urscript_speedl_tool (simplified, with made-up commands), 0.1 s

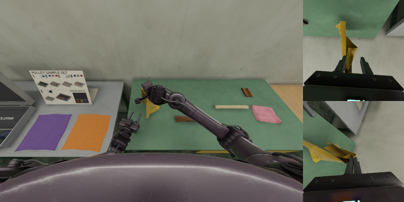R -40 485 413, -34 61 71, -42 -78 47, 2. L -102 605 301, 30 24 92, -95 0 31, 43. Base. Head 0 56. Camera 1643, 0 83 56, 100 0 0

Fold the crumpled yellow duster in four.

right: speedl(in_tool([0.000, 0.000, 0.000, 0.00, 0.00, 0.00]), a=5)
right: rq_move(255)
left: speedl(in_tool([0.000, 0.000, 0.000, 0.00, 0.00, 0.00]), a=5)
left: rq_move(156)
set_base([0.000, 0.000, 0.00])
set_head([0.00, 0.00])
